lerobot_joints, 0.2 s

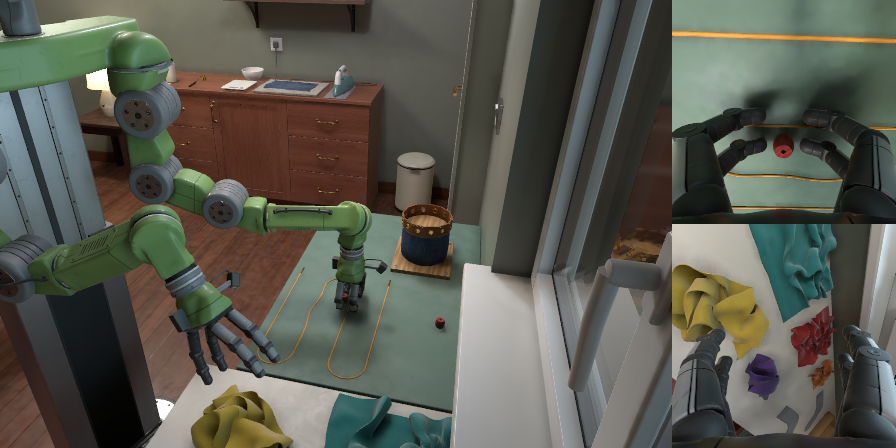R joints -19 -36 96 57 21 -101 48, 559 -81 1028, 57 0 -82, 82 0 57, 126, tips 18 -74 147, 18 74 147, -18 74 147, -18 -74 147. L joints 28 -4 60 35 36 -111 116, 483 412 802, 0 0 -100, 30 -95 0, 36, tips 18 26 131, 18 -26 131, -18 -26 130, -18 26 130. Torso joints 729. Base. Camera 1019 -508 1638, -47 74 -49, 85 53 0
{"right_j1.pos": -19.1, "right_j2.pos": -35.7, "right_j3.pos": 96.0, "right_j4.pos": 57.2, "right_j5.pos": 20.5, "right_j6.pos": -101.4, "right_j7.pos": 48.5, "right_grip.pos": 100, "right_thumb_x.pos": 18.4, "right_thumb_y.pos": -74.0, "right_thumb_z.pos": 146.6, "right_index_x.pos": 18.4, "right_index_y.pos": 73.9, "right_index_z.pos": 146.6, "right_middle_x.pos": -18.4, "right_middle_y.pos": 73.9, "right_middle_z.pos": 146.6, "right_ring_x.pos": -18.4, "right_ring_y.pos": -73.9, "right_ring_z.pos": 146.6, "left_j1.pos": 28.0, "left_j2.pos": -3.6, "left_j3.pos": 59.7, "left_j4.pos": 35.3, "left_j5.pos": 36.3, "left_j6.pos": -111.4, "left_j7.pos": 115.9, "left_grip.pos": 28, "left_thumb_x.pos": 18.4, "left_thumb_y.pos": 25.7, "left_thumb_z.pos": 130.7, "left_index_x.pos": 18.4, "left_index_y.pos": -25.8, "left_index_z.pos": 130.8, "left_middle_x.pos": -18.4, "left_middle_y.pos": -26.3, "left_middle_z.pos": 130.3, "left_ring_x.pos": -18.4, "left_ring_y.pos": 25.8, "left_ring_z.pos": 130.4, "t1.pos": 728.7, "forward.pos": 0.0, "left.pos": 0.0, "turn_left.pos": 0.0}

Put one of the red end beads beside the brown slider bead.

{"right_j1.pos": -19.1, "right_j2.pos": -35.7, "right_j3.pos": 96.0, "right_j4.pos": 57.2, "right_j5.pos": 20.5, "right_j6.pos": -101.4, "right_j7.pos": 48.5, "right_grip.pos": 100, "right_thumb_x.pos": 18.4, "right_thumb_y.pos": -73.8, "right_thumb_z.pos": 146.7, "right_index_x.pos": 18.4, "right_index_y.pos": 73.6, "right_index_z.pos": 146.7, "right_middle_x.pos": -18.4, "right_middle_y.pos": 73.6, "right_middle_z.pos": 146.7, "right_ring_x.pos": -18.4, "right_ring_y.pos": -73.6, "right_ring_z.pos": 146.7, "left_j1.pos": 28.0, "left_j2.pos": -3.7, "left_j3.pos": 59.7, "left_j4.pos": 35.4, "left_j5.pos": 36.3, "left_j6.pos": -111.4, "left_j7.pos": 115.9, "left_grip.pos": 21, "left_thumb_x.pos": 18.4, "left_thumb_y.pos": 18.7, "left_thumb_z.pos": 130.8, "left_index_x.pos": 18.4, "left_index_y.pos": -19.8, "left_index_z.pos": 130.8, "left_middle_x.pos": -18.4, "left_middle_y.pos": -21.3, "left_middle_z.pos": 130.3, "left_ring_x.pos": -18.4, "left_ring_y.pos": 20.3, "left_ring_z.pos": 130.4, "t1.pos": 728.7, "forward.pos": -0.1, "left.pos": 0.0, "turn_left.pos": 0.0}
